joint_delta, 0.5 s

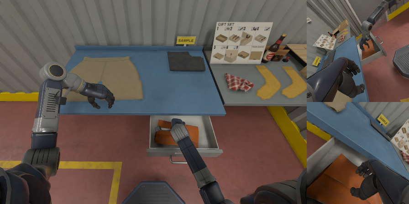R joints -9 0 -11 85 -22 -53 38, 459 -120 758, 0 0 -100, 99 -17 0, 45, tips 15 17 125, 21 77 126, 4 77 126, -12 77 122, -28 79 109. L joints 46 44 -40 84 68 -106 -65, 474 238 994, 0 0 -100, -18 98 0, 37, tips 15 -21 124, 21 -72 125, 4 -73 125, -12 -73 122, -27 -75 110. Torso joints 655. Base. Head 0 53. Camera 108 1 1508, 61 0 -80, 0 -100 0

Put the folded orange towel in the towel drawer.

R499496499481487527516501t500500500i500500500m500500500r500500500l500500500 L500500500500500500500499t500500500i500500500m500500500r500501500l500500500 E500500
